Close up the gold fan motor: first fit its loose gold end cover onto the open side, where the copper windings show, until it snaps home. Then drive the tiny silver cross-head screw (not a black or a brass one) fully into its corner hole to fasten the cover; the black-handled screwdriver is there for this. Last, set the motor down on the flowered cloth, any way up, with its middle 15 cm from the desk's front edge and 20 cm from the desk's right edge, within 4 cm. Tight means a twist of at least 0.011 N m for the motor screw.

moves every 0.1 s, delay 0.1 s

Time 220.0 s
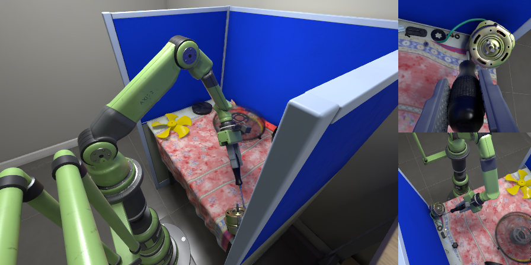C540 R537627345523565428433457440031

R498499498510540459500
R497500498510539459500
R497501499510539459500
R497501499510540459500
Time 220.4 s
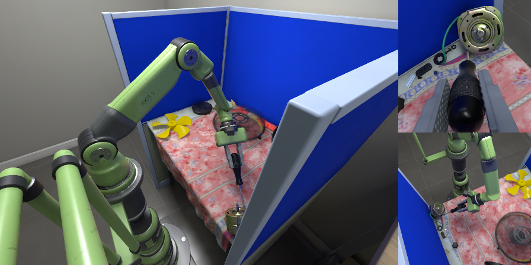C540 R536627345520564425402511483031

R498501500510540459500
R497501500511540458500
R497502500510539458500
R498502501510539459500
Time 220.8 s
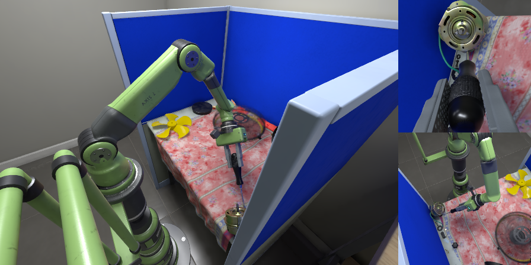C540 R535627345515564425428559536031

R499503501510540459500
R499503502510539459500
R499503502510540459500
R500502502510539459500
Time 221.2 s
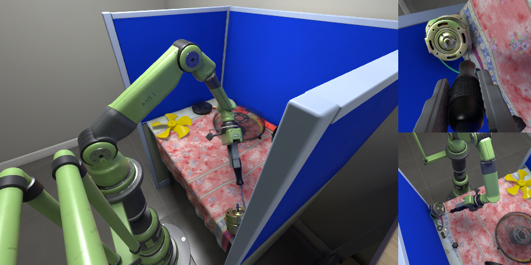C540 R535628345512567426496574567031

R501502502511540459500
R501502502510540458500
R502502502510540459500
R502502501510539459500
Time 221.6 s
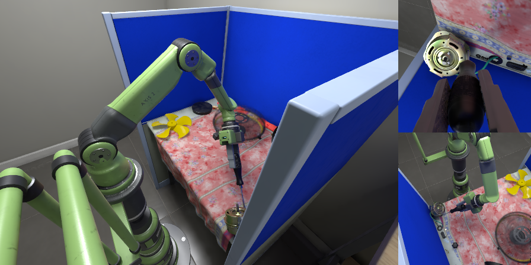C540 R535629346512570430567547558031

R503501501510540459500
R502501501510540459500
R503500501510540459500
R503500500510540459500
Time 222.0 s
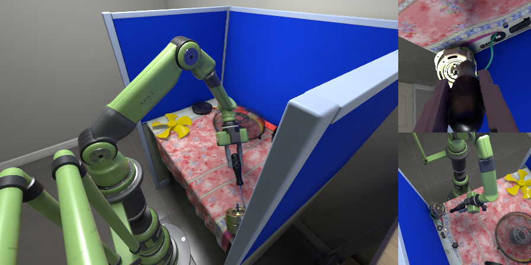C540 R536629347515572433599494515031

R503500500509537461500
R501500499506525474500
R500500500
hold
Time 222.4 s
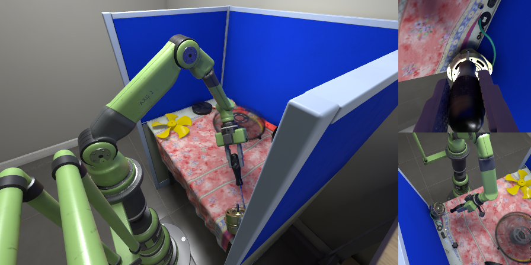C540 R537629347519572433584453473031

hold
hold
R499497503
R499494506500499503500
R502494507498490515500
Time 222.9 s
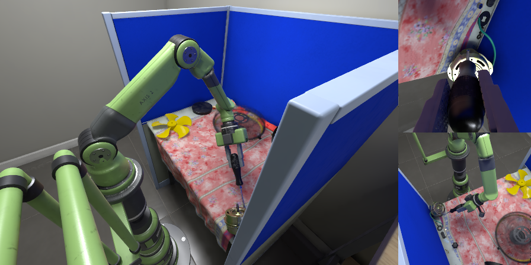C540 R537629347518572433584453472031

R505496505495479529500
R504497504493469539500
R500497503492464541500
R497497502493461541500
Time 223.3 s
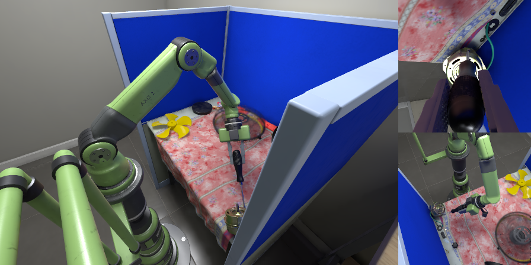C540 R538627349511573433598482496031

R497497501493460541500
R497497500494460541500
R498497500494463539500
R498498500496475526500
